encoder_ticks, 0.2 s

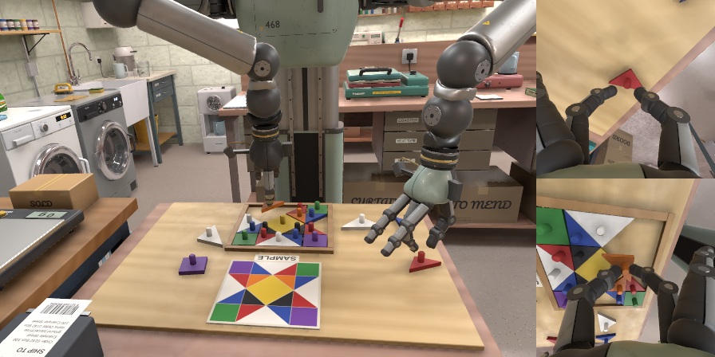R joints 90 13 -120 119 -64 -9 0, 317 -52 872, -10 -3 -99, -97 -22 11, 9, tips 0 -15 145, 23 94 137, 0 12 147, -23 97 134. L joints 86 51 -114 105 -58 -9 83, 484 266 861, 6 -9 -99, -54 84 -10, 23, tips 0 21 145, 23 -103 129, 0 -19 147, -23 -102 129. Torso joints 812. Base. Camera 1147 122 1243, -91 -19 -36, -18 98 -6
3067,2196,685,3407,1324,1950,2050,9,0,-15,145,23,94,137,0,12,147,-23,97,134,3028,2633,746,3240,1390,1949,2997,23,0,21,145,23,-103,129,0,-19,147,-23,-102,129,812,0,0,2048

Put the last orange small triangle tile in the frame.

3056,2194,678,3398,1329,1940,2044,0,0,-12,144,23,98,134,0,8,145,-23,95,136,3022,2631,745,3236,1396,1946,2994,23,0,22,145,23,-103,129,0,-19,147,-23,-102,129,812,0,0,2048
